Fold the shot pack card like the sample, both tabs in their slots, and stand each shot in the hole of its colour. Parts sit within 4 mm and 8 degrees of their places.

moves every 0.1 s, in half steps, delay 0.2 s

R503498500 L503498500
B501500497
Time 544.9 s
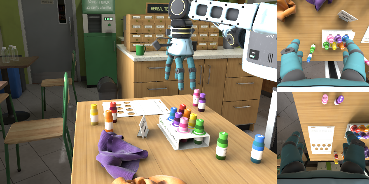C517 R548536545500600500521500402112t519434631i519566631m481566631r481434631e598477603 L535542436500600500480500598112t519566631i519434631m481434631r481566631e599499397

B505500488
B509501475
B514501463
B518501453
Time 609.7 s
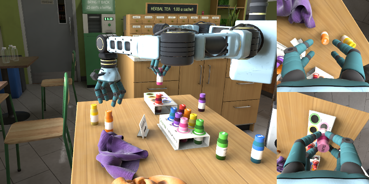C517 R531563559500600500590501544008t519489630i519513631m481512630r481491630e595511601 L474571471500600500418500557047t519531631i519468631m481468631r481532631e530514418

R509524502498500509500 L496522502t500495500i500505500m500505500r500495500
R515550503497500518500 L488546503
R518568506495500524500 L489566504t500495500i500505500m500505500
R516566505494500525500 L495568504502500501500t500495500i500505500m500505500r500495500
R515552503 L502564501t500495500i500505500m500506500r500495500
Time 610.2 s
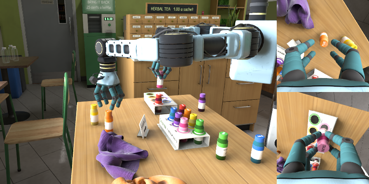C517 R532569559493600499590507544008t519489630i519513631m481512630r481491630e597513603 L473577471500600500418501557039t519527631i519472631m481472631r481528631e529515419

R512534501497500508500 L503556500t500495500i500505500m500506500r500495500
R509516502 L503536500t500495500i500505500m500506500r500495500
R510508503 L503518500t500495500i500505500m500506500r500495500
R509504504 Lt500495500i500505500m500506500r500496500
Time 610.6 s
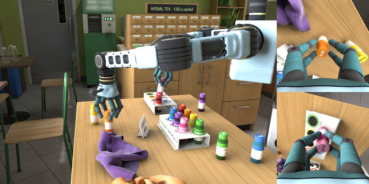C517 R534577559484599496589516544008t519489630i519513631m481512630r481491630e603518608 L472588472500600500418500557028t519521631i519477631m481478631r481523631e528519420

R508504503501500496500 L503498500t500495500i500505500m500506500r500496500
R498508499504500488500 Lt500495500i500504500m500506500r500496500
R492514497505500479500 Lt500495500i500505500m500506500r500496500
R488526496507500478500 Lt499500500i500505500m500501500r500496500
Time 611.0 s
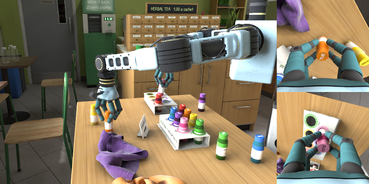C517 R535579560485599496589515544008t519489630i519513631m481512630r481491630e604519609 L472589472500600500418500557016t519515631i519483631m481485631r481518631e528520421

R490534497504500481500 Lt500501500i500502500r500496500
R494536498504500488500 Li500499500r500496500
R498532499502500494500 Lt500499500i500501500m500503499r500499500
R500524500 Lt500495498i500507497m500508497r500496498
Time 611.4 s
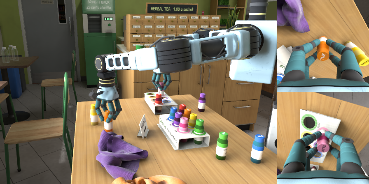C517 R532585559499600500590501544008t519489630i519513631m481512630r481491630e596521602 L472589471500600500418500557013t519515631i519485631m481486632r481514631e528520421

R500514500 Lt500492497i500513495m500513495r500491496
R502506501 Lt500493497i500510496m500510496r500492496
Lm500509496r500492497
Li500508497
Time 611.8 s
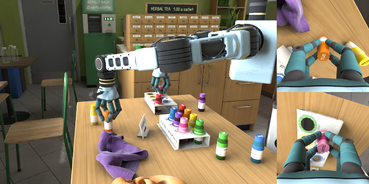C517 R532588559500600500590500544008t519489630i519513631m481512630r481491630e596522601 L472589471500600500418500557008t519513630i519488630m481489631r481513630e528520421

Lm500509496
Lr500492497
Li500509497
Lm500509496
Lt499494498m500510496r500491496
Li500509496
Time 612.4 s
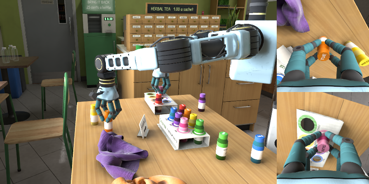C517 R532588559500600500590500544008t519489630i519513631m481512630r481491630e596522601 L472589471500600500418500557007t519512630i519489630m481490630r481513630e528520421

hold
Li500510496
Lm500511496r500490497
R504500501
Lt500493497m500511495r500490496
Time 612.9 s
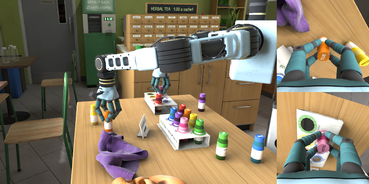C517 R532588559500600500590500544008t519489630i519513631m481512630r481491630e596522601 L472589471500600500418500557007t519512630i519489630m481490630r481512630e528520421

Rt500504498i500491496m500492497r500509496 L504484501i500511496
Rt500495500i500501499m500503499r500497499 L504458501i500511495r500489495
R503484502t500484501i500514501m500515501r500483501 L502424501
R503458502t499481501i500518501m500519501r500479501 L502394501
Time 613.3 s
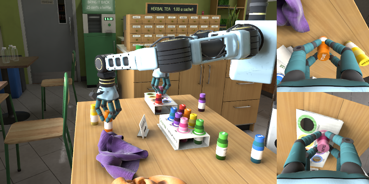C517 R532589559500600500590500544008t519489630i519513631m481512630r481491630e596522601 L472588471500600500418500557007t519512630i519489630m481490630r481512630e528519420

R506424499t499484500i500517500m500517501r500480500e499488502 L510380510500498500500e499462502
R513396492500504500500t500492500i500509500m500509500r500489500e502454507 L524378528500494500500e496460509
R538398479500512500500t500498500r500496500 L544402552498488499500
R575426459500522500500 L563442579498482499500
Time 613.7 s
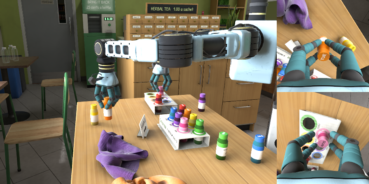C517 R532582559500600500590500544041t519471631i519528631m481528631r481473631e596520602 L472573472500600501417499556006t519512630i519489630m481491630r481512630e529515419

R607460442498530499500 L578474597498476499500
R623484434498534499500 L583492606500474500500
R629494429500536497500 L586498609500474500500
R629500426500538497500 L586500609501474498500
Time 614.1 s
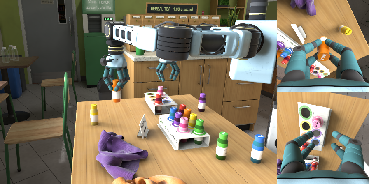C517 R543568553499600500594501533046t519469631i519531631m481531631r481468631e599513605 L482560484500600500412500548006t519512630i519489630m481491630r481512630e527511422

R628504428500538497500 L586500606501474498500
R625512428497536498500 L586500606501474498500e479492572
R612518439497532498500 L585500607500474500500
R591520450497526498500 L586500609500476500500
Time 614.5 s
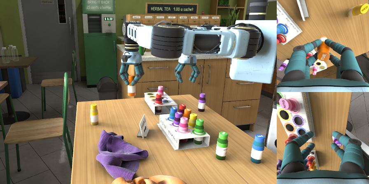C517 R568568538499600501600501508046t519469631i519531631m481531631r481468631e601513607 L499560505500600499405500531006t519512630i519489630m481491630r481512630e523510435

R561516468500516497500 L585504607503476500500
R533510482500508497500 L584510605503474500500
L574514592503476500500
L561516575500482500500
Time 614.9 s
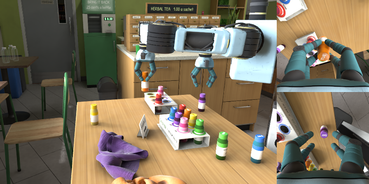C517 R582570531499600500600501494046t519469631i519531631m481531631r481468631e599515605 L512560522499600499402500518006t519512630i519489630m481491630r481512630e521509447

L542512551501488498500
L523506527
hold
L501498498502500501500
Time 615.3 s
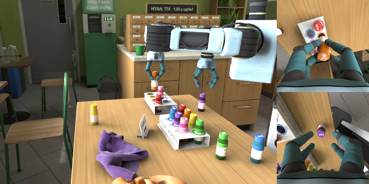C517 R583571530500600500600500493046t519469631i519531631m481531631r481468631e598515604 L524563537500600499400500505006t519512630i519489630m481491630r481512630e521510462

hold
hold
hold
hold
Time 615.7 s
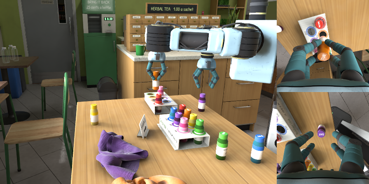C517 R583571530500600500600500493046t519469631i519531631m481531631r481468631e598515604 L524563538500600500400500504006t519512630i519489630m481491630r481512630e521510461

R501500498 L501500498
hold
hold
R501500498
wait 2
R497524498t500505500i500495500m500495500r500505500 L500522497503500490500
R492548497 L496546495504500481500
R491566498t500505500i500495500m500495500r500505500 L492566494506500475500
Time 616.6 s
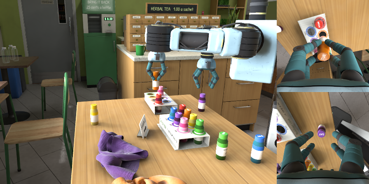C517 R583571530500600500600500493046t519469631i519531631m481531631r481469631e598515604 L524564538500600500400500504006t519512630i519489630m481491630r481512630e521511461

R496568499t500505500i500495500m500495500r500506500 L492566494508500476500
R500564500t500505500i500495500m500495500r500506500e501524498 L495552496506500482500
R504556498t500505500i500495500m500495500r500506500 L497532498
R503536500t500505500i500495500m500495500r500506500 L495516496
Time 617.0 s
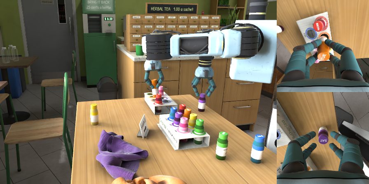C517 R581583529501600500600499493033t519476631i519525631m481525631r481475631e598520603 L523575537515599503401515505006t519512630i519489630m481491630r481512630e521517459

Rt500505500i500495500m500495500r500506500 L494506498
Rt500505500i500495500m500495500r500506500 L496504499500500503500
Rt500505500i500495500m500495500r500506500 L498504499500498507500
Rt500505500i500495500m500495500r500506500 L507508500498498513500e500490507
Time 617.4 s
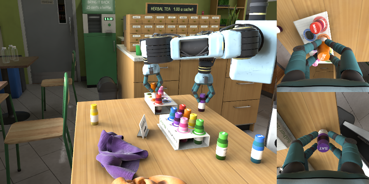C517 R581589529500600500600500493022t519482631i519520631m481519631r481482631e598523603 L522578537517598504402517505006t519512630i519489630m481491630r481512630e521520458

Rt500505500i500495500m500495500r500506500 L514514501496500519500
R503500500t500505500i500495500m500495500r500506500 L519526501495500524500
Rt500502499i500497499m500497499r500504498 L519536501495500521500
Rt500504498i500492497m500492497r500508496 L513536502497500515500
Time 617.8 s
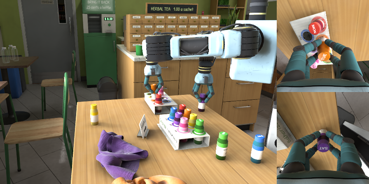C517 R581589529500600500600500493012t519487631i519515632m481515631r481487632e598523603 L523581537509600503400509504006t519512630i519490630m481491630r481512630e521519459

Rt500507496i500487494m500488494r500512493 L509534502
Ri500487494m500488494r500513494 L507524500
Rm500489495r500511495 L506516499
Rm500490496
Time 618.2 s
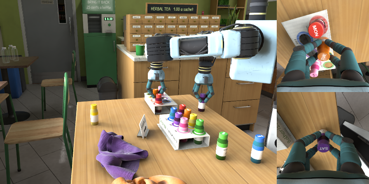C517 R581589529500600500600500493007t519490630i519513630m481512630r481490630e598523603 L525588537500600501400500504006t519512630i519490630m481491630r481512630e521521461

hold
hold
R501472498 Lt499494498i500510496r500490496
R501440498 L501494498t499500499i500503498m500503498r500496498
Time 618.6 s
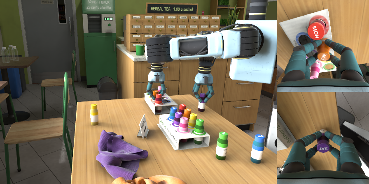C517 R582589529500600500600500493007t519490630i519512630m481512630r481490630e598523603 L525589537500600501400500504006t519512630i519490630m481491630r481512630e521521461

R501404498 L501472498t499511501i500490500m500489500r500509500
R497382500500502500500 L501444498t499518501i500481501m500480501r500518501
R480378507500504500500 L496410495t500518501i500479501m500479501r500519501
R453390517500508500500 L485392487500502500500i500486501
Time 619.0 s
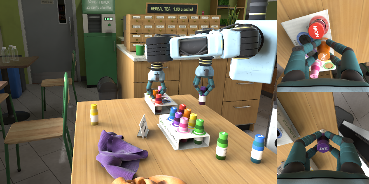C517 R581578529500600500600500493007t519490630i519512630m481512630r481490630e598519603 L525586537500600501400500504016t519518630i519485630m481486630r481516630e521521461

R417426528501512498500 L452408464500506500500t500504500i500494500m500493500r500506500
R390462538501516498500 L420442441500510500500m500498500
R375488542500518500500 L395474423500512500500
R371500544502518501500 L389492415499512502500
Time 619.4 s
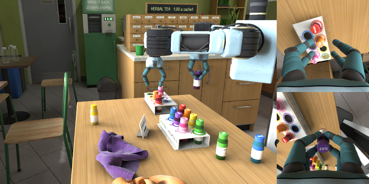C517 R571560533500600500599500488007t519490630i519512630m481512630r481490630e598510604 L519569534500600501400500506046t519532631i519469631m481469631r481531631e521514458

R371506544500518503500 L387498414499512502500
R375512545500518503500 L387498414499512502500
R394516539500516503500 L387498414499512502500
R421516529502512504500 L387500414499512502500
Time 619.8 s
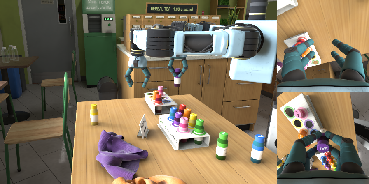C517 R548560541501600499597499477007t519490630i519512630m481512630r481490630e596510601 L499567519500600501401500514046t518532631i519469631m481469631r481531631e521513446

R454512518 L387500414499514502500
L389502415499514502500
L391506419498512503500
L395514423498512503500
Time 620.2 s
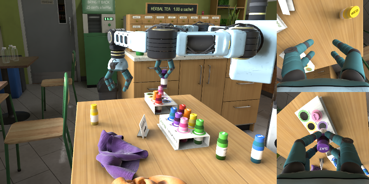C517 R534563545500600500596500470007t519490630i519512630m481512630r481490630e592511597 L478568503501600501402501522046t518532631i519469631m481469631r481531631e521513440

L413518436498510503500
L437518451
L465510474
hold
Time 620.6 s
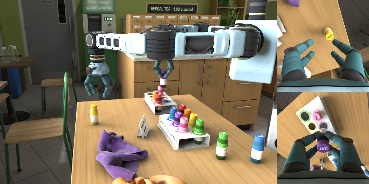C517 R534563546500600500596500470007t519490630i519512630m481512630r481490630e592511597 L459570490501600501404501529046t518532631i519469631m481469631r481531631e521514443

L500500500499502502500
L504498501
hold
R503502500 L502502501t500495500i500505500m500505500r500495500
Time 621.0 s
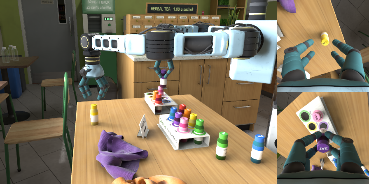C517 R534563546499600500596501470007t519490630i519512630m481512630r481490630e592511597 L456571488500600500405500530046t518532631i519469631m481469631r481531631e521515446

R507524500498502509500 L495522504
R512548504497502518500 L490546507t500495500i500505500m500505500r500495500
R515566506494500525500 L491562508499500502500t500495500i500505500m500505500r500495500
R516568505494500525500 L496568505t500495500i500505500m500505500r500495500
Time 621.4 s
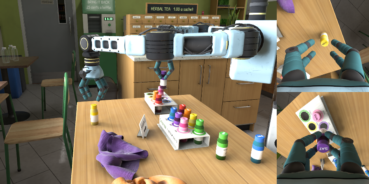C517 R534565545497600500595503470007t519490630i519512630m481512630r481490630e592512597 L455574488500600500405500530039t518528631i519473631m481472631r481528631e521515447

R513552502494500518500 L502564501t500495500i500505500m500505500r500495500
R512534501 L503558500t500495500i500505500m500505500r500495500
R510516500 L504536498t500495500i500505500m500505500r500495500
R510508503 Lt500495500i500505500m500505500r500495500
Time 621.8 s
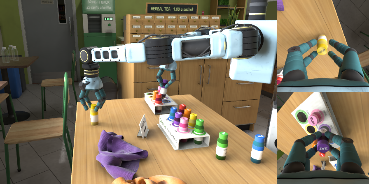C517 R536577546483599496594515469007t519490630i519512630m481512630r481490630e598519604 L454587489500600500405500530026t518521631i519479631m481479631r481522631e521522452

R510504503501500498500 L504502501t500495500i500505500m500505500r500495500
R506504502502500494500 L504498501t500495500i500505500m500505500r500495500
R498508499502500487500 Lt500495500i500505500m500505500r500495500
R491516498504500481500 Lt500495500i500505500m500505500r500495500
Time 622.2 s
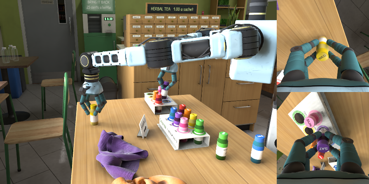C517 R538578547484599497594515469007t519490630i519512630m481512630r481490630e599519604 L454589489500600500405500530016t518516631i519484631m481483631r481517631e521523452

R490526497504500478500 Lt500499500i500501500m500501500r500499500
R490534497504500481500 Lt500497499i500505498m500506498r500495498
R494536498502500487500 Lt500495497i500510495m500510495r500490495
R498534499502500491500 Lt500492496i500513494m500514494r500487494
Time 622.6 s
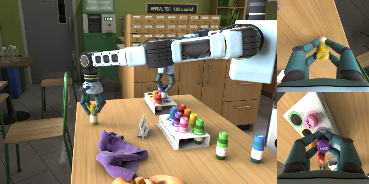C517 R536582546495600499595504470006t519490630i519512630m481512630r481490630e595520600 L454589489500600500405500530010t519513631i519486631m481486632r481514632e521523452

R500524500 Lm500512495
R503516500 Li500510496r500490496
hold
hold
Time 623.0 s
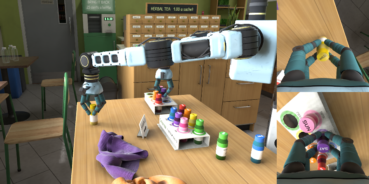C517 R535588546501600500595499470006t519490630i519512630m481512630r481490630e592523596 L454590489500600500405500530006t519511630i519489630m481488630r481512630e521523452

R502498501
hold
hold
hold
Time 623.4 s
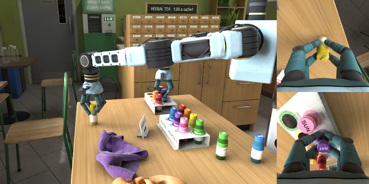C517 R535589546501600500595499470006t519490630i519512630m481512630r481490630e592523596 L454590489500600500405500530006t519511630i519488630m481488630r481512630e521523452

Rt499505498i501489495m501490496r501511495
Ri501489495m501490496r501511495
R503498502i501489495m501490496r501511495 L506496502
Ri501489495m501490496r501511495
Ri501489496m501490496r501511496
Ri501489496m501490496r501511496 L506496499
R503498500i501489495m501490496r501511495
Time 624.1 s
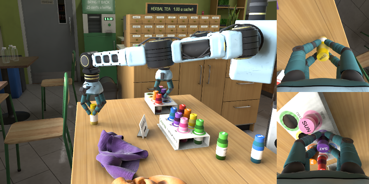C517 R535589546501600500595499470007t519490630i519512630m481512630r481490630e592523596 L454589489500600500405500530006t519511630i519488630m481488630r481512630e521522452

Ri501489495m501490496r501511495
Rt500503499i501494498m501495498r501506498 L504482501
Rt500501500i500500501m500499500r500499500 L504454501
R504482501t500498500i500502500m500502500r500498500 L504418501
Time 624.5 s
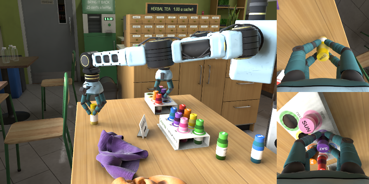C517 R535589546501600500595499470007t519489630i519512630m481512630r481490630e592523596 L454589489500600500405500530006t519511630i519488630m481488630r481512630e521522452

R504454501t500496500i500504500m500504500r500496500 L506384499
R508416503t500488500i500511500m500511500r500488500 L517374510
R514384505t500479500i500520499m500521500r500478499 L539380529e502444487
R541384515i500516500m500517501r500481500 L564410555
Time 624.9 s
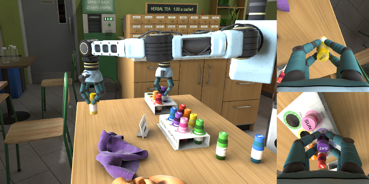C517 R535584546501600500595499469013t519486630i519515631m481515630r481486631e592522597 L454574489499600500405499530006t519511630i519488630m481488630r481512630e521517449

R583416536500500500500t500491500i500509500m500509500r500490500e552458558 L586448576
R620456553i500502500m500502500r500498500 L601480592
R638484562500500500500t500501501m500499500 L608494600
R632496557 L611500599501502498500
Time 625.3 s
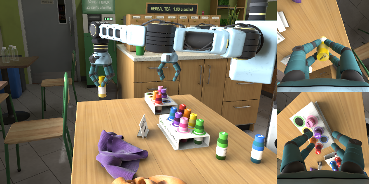C517 R544566550499600500595500469048t519468630i519531631m481532631r481468631e597514602 L465560499499600500405499530006t519511630i519488630m481488630r481512630e521509445

R608500545501500498500 L609500598
R573500529 L609500598
R538500516 L606500598
L606500598
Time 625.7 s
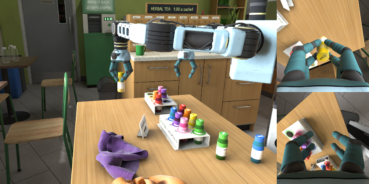C517 R565565559498600500595502470047t519469631i519531631m481531631r481469631e615512616 L485560517499600500405499531006t519511630i519489630m481488630r481512630e521509448

L608502597501502498500
L608504597
L609508595
L596512586
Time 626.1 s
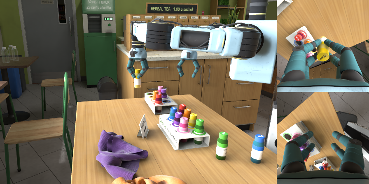C517 R568565561500600500595501470047t519469631i519531631m481531631r481469631e619512618 L506560536499600500405499531006t519511630i519489630m481488630r481512630e521509461

L578516570
L553514546
L529508521
hold
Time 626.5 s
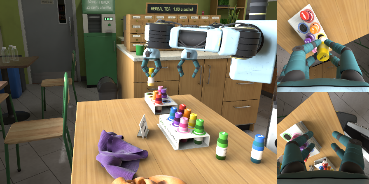C517 R568565561500600500595500470047t519469631i519531631m481531631r481469631e619512618 L521563550499600500405500531006t519511630i519489630m481488630r481512630e524510473

hold
hold
hold
R501500498
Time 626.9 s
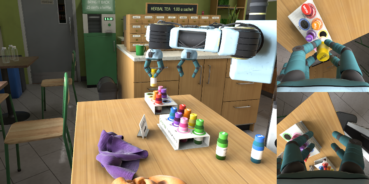C517 R568565561500600500595500470047t519469631i519531631m481531631r481469631e619512618 L522563551500600500405500531006t519511630i519489630m481488630r481512630e524510474

hold
R501500496 L498500496
R501500496
hold
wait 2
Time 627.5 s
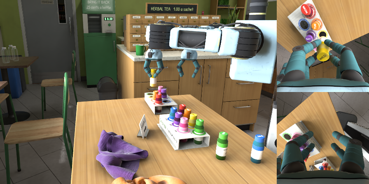C517 R568565560500600500595500470047t519469631i519531631m481531631r481469631e618513618 L522563551500600500405500531006t519511630i519489630m481488630r481512630e524510474

L497524498503502490500
L495550496504502481500i501510496m501511495r501490496
L491568496506502475500t499495498i501510496m501511495r501490496
L489568494506500475500i501510496m501511495r501490496
L492554494504500481500i501510496m501511495r501490496
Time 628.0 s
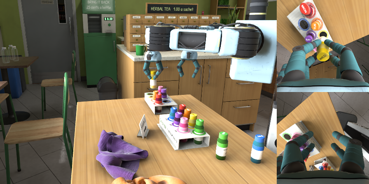C517 R568565560500600500595500470047t519469631i519531631m481531631r481469631e618513618 L521567551505600501405504532006t519511630i519489630m481488630r481512630e524513473

L496534495t499494498i501510497m501510496r501490497
L497516498501500498500i501509497m501510496r501490497
L495508496i501509496m501510496r501490496
L495504496500500503500i501509496m501511496r501490496
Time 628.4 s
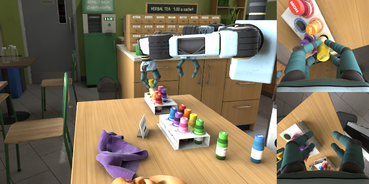C517 R568565560500600500595500470047t519469631i519531631m481531631r481469631e618513618 L520578550518598503407516533006t519511630i519489630m481489630r481512630e524519473

L497504498500500507500i501509496m501511496r501490496
L506508499498500513500i501509496m501511495r501490496
L513514502497500520500i501509496m501511495r501490496
L519526501496500522500i501509496m501511495r501490496
